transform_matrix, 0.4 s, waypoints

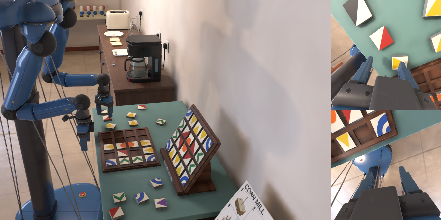R 220 -222 132, 0 0 -100, 0 -100 0, 66. L 261 173 69, -1 -1 -100, 89 -46 0, 66. Base. Camera 520 -1542 1059, 5 87 -49, 100 -4 4
right matrix: 1.000 0.004 0.001 0.220 0.004 -1.000 0.000 -0.222 0.001 0.000 -1.000 0.132; gripper: 0.066
left matrix: 0.465 0.885 -0.005 0.261 0.885 -0.465 -0.006 0.173 -0.007 -0.002 -1.000 0.069; gripper: 0.066
base: 0.000 0.000 0.000

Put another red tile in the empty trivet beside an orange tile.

right matrix: 1.000 0.004 0.002 0.220 0.004 -1.000 0.000 -0.222 0.002 0.000 -1.000 0.132
left matrix: 0.814 0.581 -0.004 0.263 0.581 -0.814 0.001 0.204 -0.002 -0.003 -1.000 0.068
base: 0.000 0.000 -0.001
